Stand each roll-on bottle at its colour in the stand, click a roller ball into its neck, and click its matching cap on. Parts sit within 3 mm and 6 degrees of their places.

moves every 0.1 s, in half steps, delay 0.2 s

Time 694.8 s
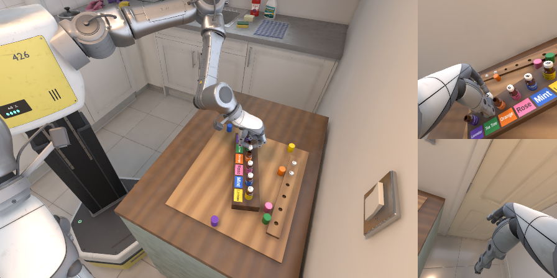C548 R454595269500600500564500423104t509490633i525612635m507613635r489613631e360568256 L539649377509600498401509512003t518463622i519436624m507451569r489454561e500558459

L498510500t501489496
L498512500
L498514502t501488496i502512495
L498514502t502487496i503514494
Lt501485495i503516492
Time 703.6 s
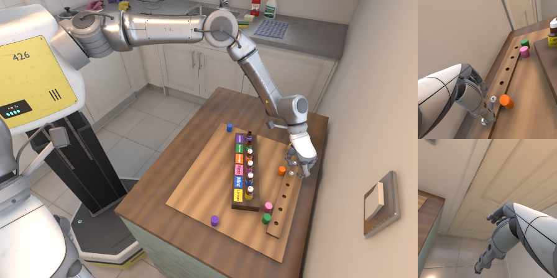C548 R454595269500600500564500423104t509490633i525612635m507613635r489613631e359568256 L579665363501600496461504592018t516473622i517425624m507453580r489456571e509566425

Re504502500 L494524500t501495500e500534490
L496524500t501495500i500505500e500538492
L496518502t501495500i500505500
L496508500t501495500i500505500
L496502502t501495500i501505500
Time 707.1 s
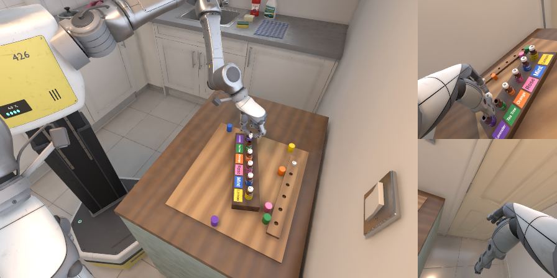C548 R454595269500600500564500423104t509490633i525612635m507613635r489613631e359568256 L541647389507600496416508553003t518462622i519435623m507451568r489454560e491546472

L496498500
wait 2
L496510500t502482493i503516492m500500501r500500501
L494520500t502477490i504521489
L494522500t503477490
L498516500t503477489
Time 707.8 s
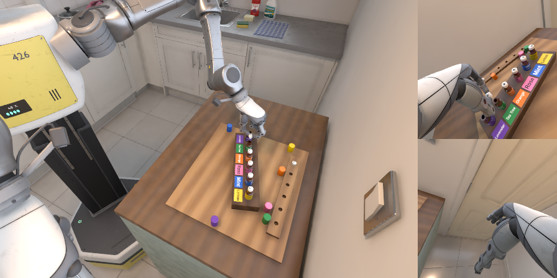C548 R454595269500600500564500423104t509490633i525612635m507613635r489613631e359568256 L541648389506600496416507553003t518462622i519435623m507451568r489454560e491546471

L498512500t502477490m500500499r500500499
L496510500t502477489
L496512502500500498500t502477489
L498514502t502477490
Lt502477490
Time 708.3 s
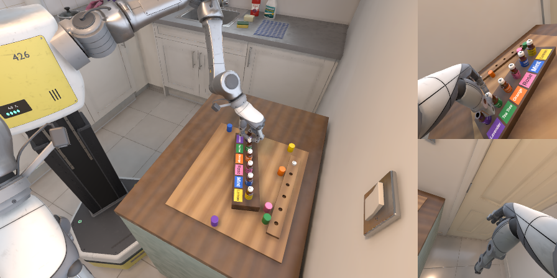C548 R454595269500600500564500423104t509490633i525612635m507613635r489613631e359568256 L541653389506600496416508553002t518462622i519436623m507451568r489454560e493548469

L498510502500500500500t502477491
L498508502t502478491
Lt502478491
Lt501483494i503516492
L498502500t500494498i501506498
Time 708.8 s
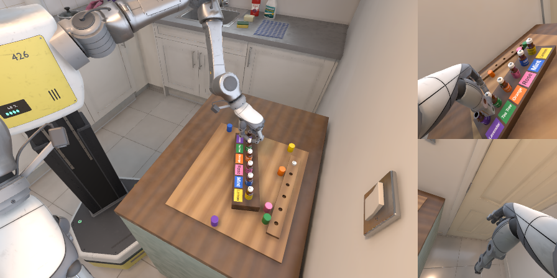C548 R454595269500600500564500423104t509490633i525612635m507613635r489613631e360568256 L541654389507600495416509553002t518461621i519436622m507451568r489454560e494549469

L498498500500500498500t500501500i500500501
Li500499500
hold
Lt500500499
Lt500502500i500498500
Lt499508501i499493500m500501504r500501503
Lt498511501i498490500m500502507r500501506
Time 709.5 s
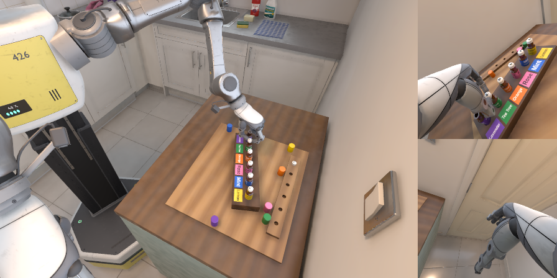C548 R454595269500600500564500423104t509490633i525612635m507613635r489613631e359568256 L541654389508600495416509553005t517464621i519433623m507451568r489454560e493549469

Lt499508501i499494500m500502508r500501507
L496496500t500503501i500498501m500500507r500501506
L494496498496494502500t500503501i500498501m500500505r500501505
L490494492490484506500t499506500i499495500r500501504
L486494488484476508500t499509501i499491501m500500502
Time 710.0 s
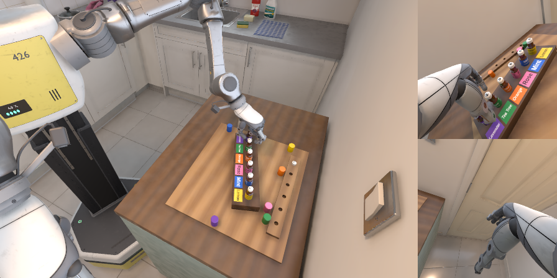C548 R454595269500600500564500423104t509490633i525612635m507613635r489613631e359568256 L541654389508600495416509553018t516474622i517425623m507453576r489455567e493549469

L484496486482472508500t498509504i499490505
L482496486482472508500
L482496484482472506500
L482498484482474504500t499502501
L486500486482474504500
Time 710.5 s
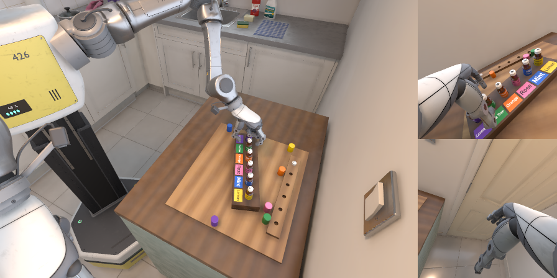C548 R454595269500600500564500423104t509490633i525612635m507613635r489613631e359568256 L538653386503599483406509534035t514484626i516413628m507453580r489456571e494549469

L490500488482474504500
L494500492482472502500
L496504494486478500500
L496512498492490500500
L498518500498498500500
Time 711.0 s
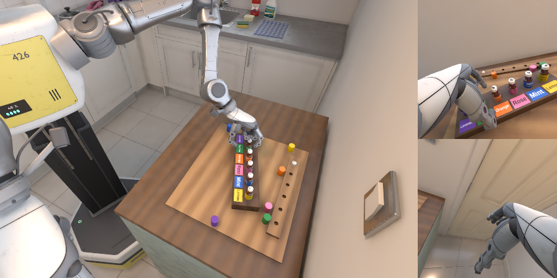C548 R454595269500600500564500423104t509490633i525612635m507613635r489613631e359568256 L536653381506595468401509508037t513486627i516412629m507453580r489456571e495552467

L500520502
L502524502e512512482
L500540502e516520476
L498544502m500500502e516520476
L498536502r500501502e510518486
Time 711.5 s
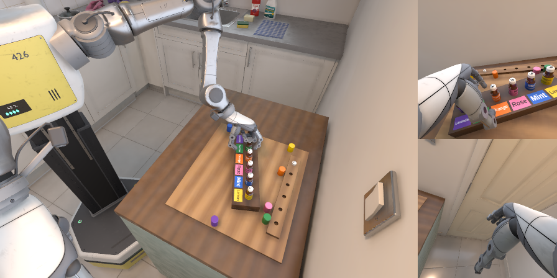C548 R454595269500600500564500423104t509490633i525612635m507613635r489613631e360568256 L536656381508594466401510503037t513486627i516412629m507453579r489456571e497554465

L498536502m500499503
Lm500499504
hold
L498524502496500506500t501496497i500503497m500499503r500500501
L496506500498500504500t502493496i501507495m500500502
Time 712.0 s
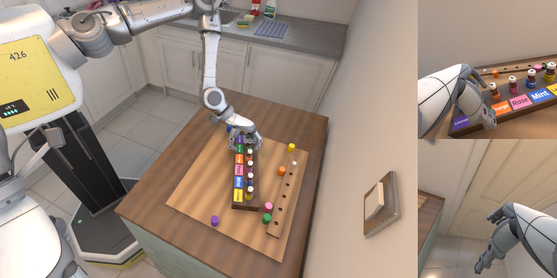C548 R453595269500600500564500423104t509490633i525612635m507613635r489613631e360568256 L536658381510594468401512503037t513486627i516413629m506453578r489457571e498555463

L498492500496500502500t502491496i501509496
L498484500496500500500t502492498i501509498
L504470500500500502500i500503499
L516448498504502502500t501496500i500503500
L542446493510504502500t499498502i501509497m500500499r500500499
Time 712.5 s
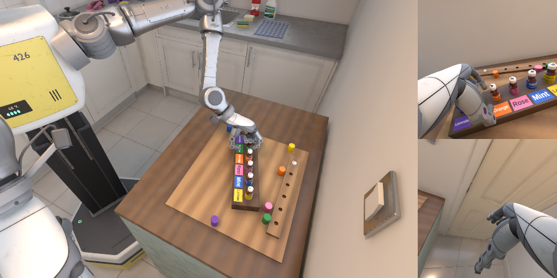C548 R455596269499600500564500423104t509490633i525612635m507613635r489613631e360568256 L537657381510594469401512503023t515477622i517422624m506453580r489457572e498555464

L574466487514504504500t499506500i500501500m500499500r500500499
L600490483518504504500t500504499i500499500r500499500e525496448
L608510482518502504500t500499499r500500501
L606524484518502502500t501487497i501509497m500500499r500500499
L602532486518504500500t502476494i503520492m500500496r500500497
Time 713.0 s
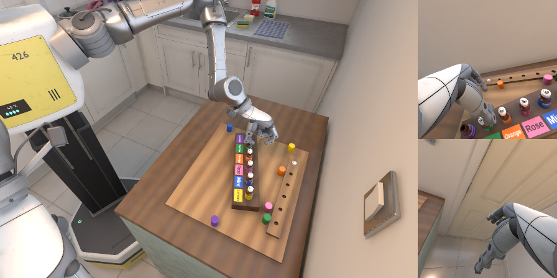C548 R454595269500600500564500423104t509490633i525612635m507613635r489613631e359568256 L551649379507597478401508507022t515478623i518426623m506453580r489457571e498550461

L594538487518504500500t500500501i500498501m500500501r500500501
L584542487518502500500m500500502r500500501e529532404
L568542489516502500500t498512503r500500502e523534410
L548536491512502498500i499496501e515538434
L526528498508500498500e509538460
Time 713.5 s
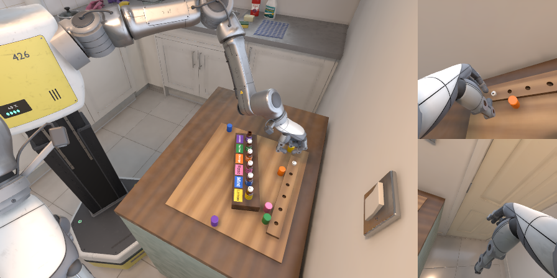C548 R454595269500600500564500423104t509490633i525612635m507613635r489613631e359568256 L578658376503600493401504511011t517469622i518429623m506453579r489457571e506556440

L508516502504500498500e506530480
L498508502e502520492
L496502500
hold
L498500500
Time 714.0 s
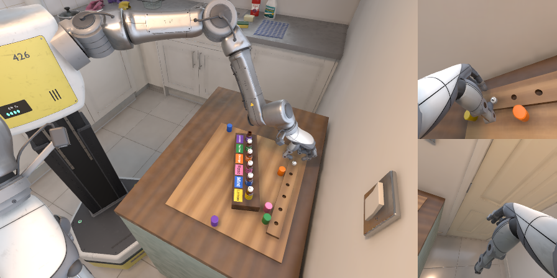C548 R454595269500600500564500423104t509490633i525612635m507613635r489613631e359568256 L585665375503600499401503512018t516473622i517425623m506453580r489456572e508562432

hold
hold
hold
L494506502t500496500i500503500
L492516500t501495500i501505500
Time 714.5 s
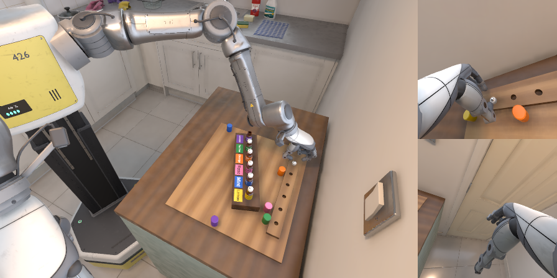C548 R454595269500600500564500423104t509490633i525612635m507613635r489613631e359568256 L585665375503600499401503512018t516473622i517425623m506453580r489456572e508563432

L494522500t501495500
L496522500t501495500i501505500
L496518500t501495500i500505500
L496510500t501495500i500505500
L496502502502500498500t501495500i500505500
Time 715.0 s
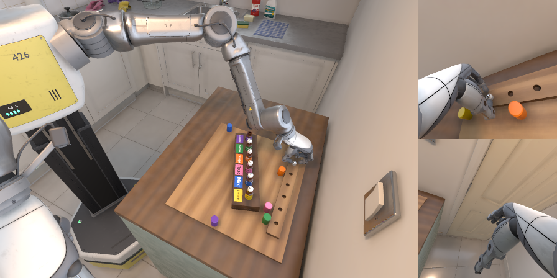C548 R454595269500600500564500423104t509490633i525612635m507613635r489613631e359568256 L585670375503600499401503512009t517467622i519431624m506453580r489456572e508566431

Lt501495500
Lt500499500i500501500
Lt500496498i501505497m500500499r500500499
Lt501491497i502509496m500500497r500500497
Lt501488496i502512495m500500496
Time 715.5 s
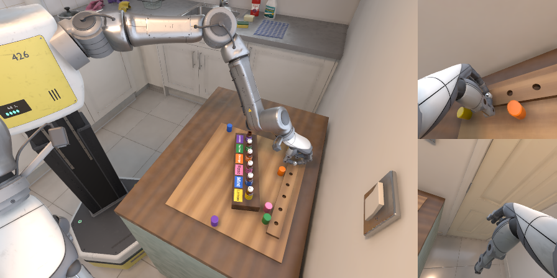C548 R454595269500600500564500423104t509490633i525612635m507613635r489613631e359568256 L585671375504600500401504512004t517463622i518434624m507453580r489456572e508567431

Lt501489497r500500497
Lt501489497m500500497r500500497
Lt501489497m500500497r500500497
Lt501489497i502510496m500500497r500500497
L498496500t501489497m500500497r500499497
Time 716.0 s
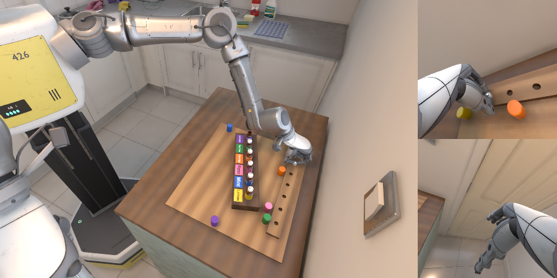C548 R454595269500600500564500423104t509490633i525612635m507613635r489613631e359568256 L585671375504600500401504512002t518462622i519435623m507453575r489456567e508567431

L496490502t501489497m500500497r500499497
L490474506t501489496m500500497r500499497
L478456512t501490496m500499497r500499497
L452444529500500498500t501490496e489454550
L429438545e481446570
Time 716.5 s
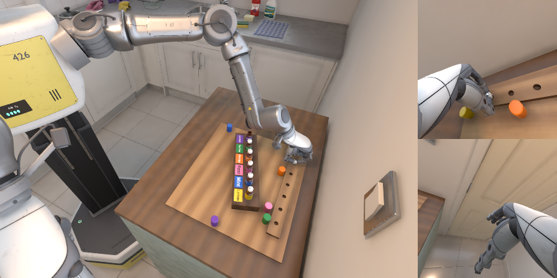C548 R454595269500600500564500423104t509490633i525612635m507613635r489613631e359568256 L584668376504600500401504512002t518462622i519435623m507453570r489455562e508566432

L413440555498500498500e473448582
L409444557
L407448557500500500500
L407454557
L411462555500500500500
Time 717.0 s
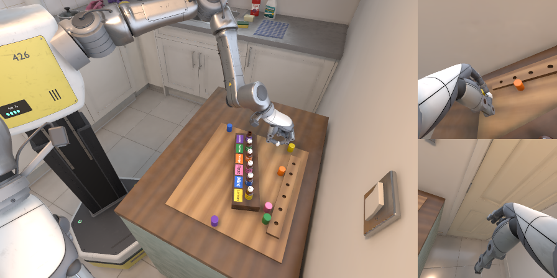C548 R454595269500600500564500423104t509490633i525612635m507613635r489613631e359568256 L565653388507600499401507512002t518462622i519435623m507452568r489454560e502553453

L417470553
L431484545500500500500
L448496533
L470504516
L488508506
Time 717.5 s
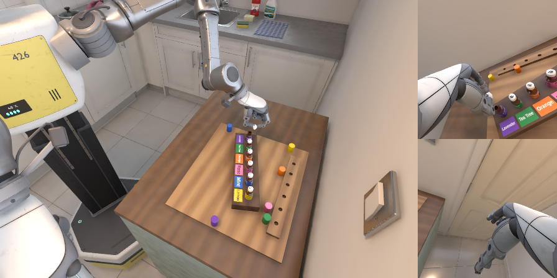C548 R454595269500600500564500423104t509490633i525612635m507613635r489613631e359568256 L545645401508600499401509512002t518462622i519435623m507452568r489454560e491546472

hold
L498502500
hold
L496498502
hold
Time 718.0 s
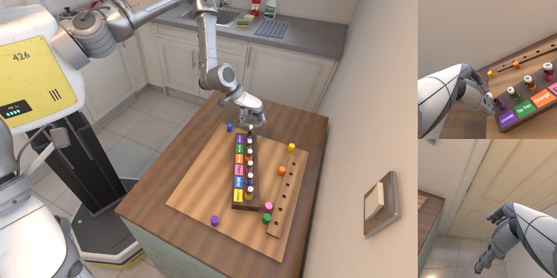C548 R454595269500600500564500423104t509490633i525612635m507613635r489613631e360568256 L543647402508600499401508512002t518462622i519435623m507452568r489454560e489546474

hold
hold
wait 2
L498498500500500498500
hold
hold
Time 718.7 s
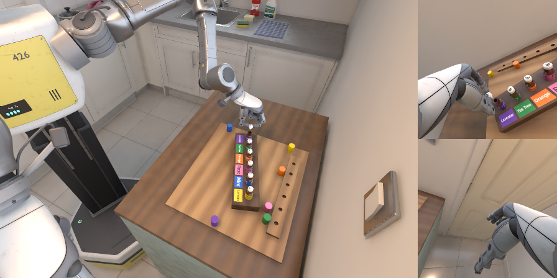C548 R454595269500600500564500423104t509490633i525612635m507613635r489613631e359568256 L543647402508600499401508512002t518462622i519435623m507452568r489454560e489546474

L496498500
hold
L496504500t502484493i502516491r500499500
L494514500t503478490i504521488
L494520500500500498500t503478490
L496518500t503477490i504521489
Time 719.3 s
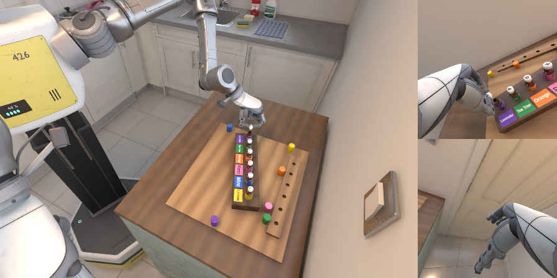C548 R454595269500600500564500423104t509490633i525612635m507613635r489613631e359568256 L543648402508600499401508512002t518462622i519435623m507452568r489454560e490546474

L498514500t503477490
L498512500t503477490
L498510502t503477489i503522488m500499499
L498512502t503477490
L498512502t503478490
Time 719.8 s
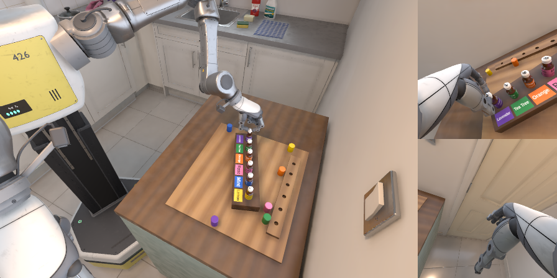C548 R454595269500600500564500423104t509490633i525612635m507613635r489613631e359568256 L542653402509600499401509512001t518461622i520436623m507452568r489454560e492548471

L498510500t503478490
Lt503478490
Lt503478491i503521489
Lt504477491
L498504500t502488496i502511495
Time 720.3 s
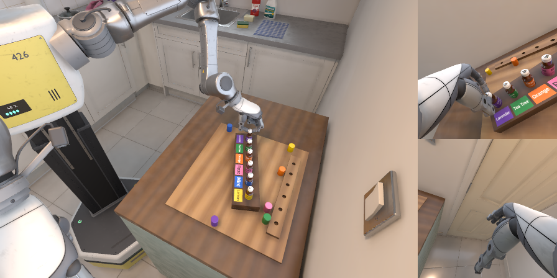C548 R454595269500600500564500423104t509490633i525612635m507613635r489613631e360568256 L543654402509600499401510512002t518461621i519436622m507451567r489454560e492549471

L496500500t500500499i502500500
L496498500t500500499i501500500
Lt500501500i501500500
Li500499500
Lt500501500
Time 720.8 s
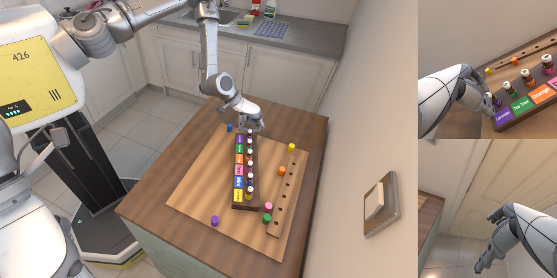C548 R454595269500600500564500423104t509490633i525612635m507613635r489613631e360568256 L543654402509600499401509512004t517463621i520434623m507451567r489454560e492549471

Lt499505500i499496500m500500501
Lt498510500i498491500m500501506r500502505
Lr500501506
Lt499505501i498496501m500500506r500501506
L492496496494500500500t500502501i499499501m500500506r500501506
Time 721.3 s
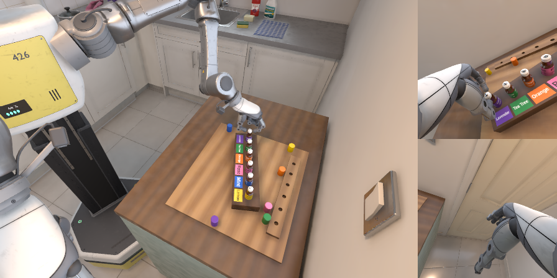C548 R454595269500600500564500423104t509490633i525612635m507613635r489613631e359568256 L542654402509600499401509512015t516471621i519427623m507452571r489455563e492549471

L486494488480502502500t499504500i499496500m500501506
L480494482472502502500t499508500i499493500r500501503
L476496478468502502500t498510503i499490503m500501502
L478498478468504504500t498509505i499491505m500500501
L484500482466504505500t499505504
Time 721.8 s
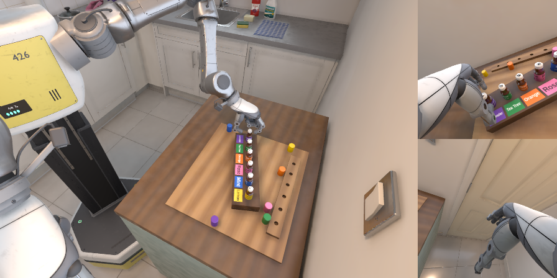C548 R454595269500600500564500423104t509490633i525612635m507613635r489613631e359568256 L540653398508599485401510512026t515479622i517420624m507453579r489456571e491548473

L488506490474502504500
L492514498
L498516500
L500518500t500501500
L500524500
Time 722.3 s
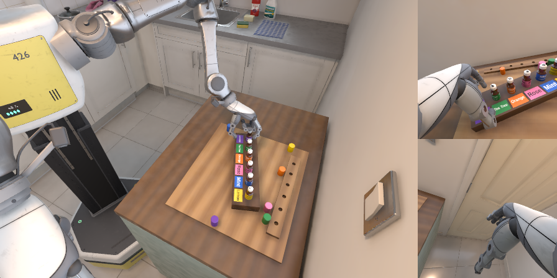C548 R454595269500600500564500423104t509490633i525612635m507613635r489613631e359568256 L537655394504594465401509512037t513485627i516412628m507453580r489457571e490549475

L498538500m500500501r500500501
L500538500498500502500
hold
L498536502m501500502r500500502
Lm501500503
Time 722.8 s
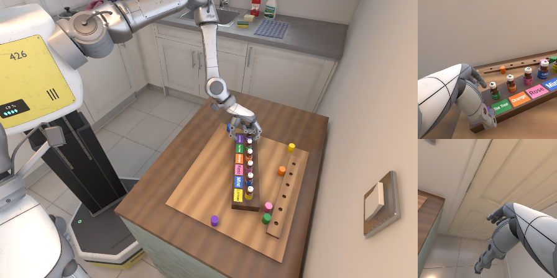C548 R453595269500600500564500423104t509490633i525612635m507613635r489613631e360568256 L537658394507594466401512512037t513486627i516412628m506453579r489457570e492552472

hold
L496524502496500506500r500500503
L496506502498500502500m500500504
L498492500496500500500
L498482500
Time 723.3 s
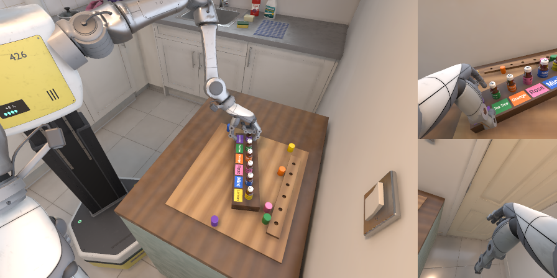C548 R453595268500600500564500423104t509490633i525612635m507613635r489613631e360568256 L537658394508595469402513513038t513486627i516412628m507453580r489457571e492552472

L496468500
L494454500m500500499r500500499
L494454500m500500498
L496470500500500500500
L498488500
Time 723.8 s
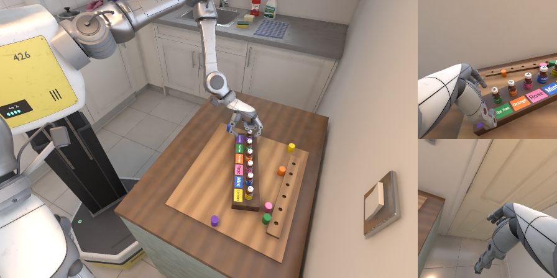C548 R454595269500600500564500423104t509490633i525612635m507613635r489613631e359568256 L537651394508594467402513512037t513486627i516412628m507453582r489457572e489549475

L500496500
hold
hold
hold
hold
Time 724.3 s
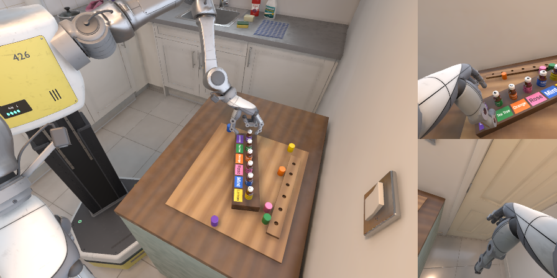C548 R454595269500600500564500423104t509490633i525612635m507613635r489613631e360568256 L538649394508594467402513512037t513486627i516412628m507453581r489457572e488547477

hold
Lt499502502i501497503m500500504
Lt498509505i503489506m499495523
Lt497517506i506482506m498470546
Lt497519504i507485504m500444547
Li506488501m501443528
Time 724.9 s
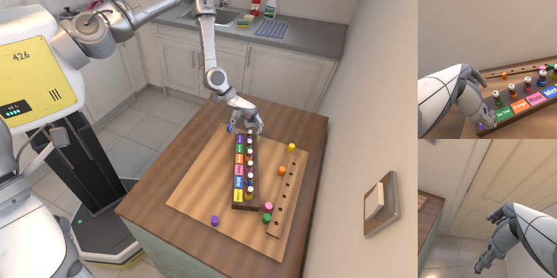C548 R454595269500600500564500423104t509490633i525612635m507613635r489613631e359568256 L538649394508594467402513512043t512490629i517407632m507453589r489457572e488547477

Lt499507499m502466506
Lm501485500
Li501499500
Lt500501500
Lt501495501i500501500m500503500
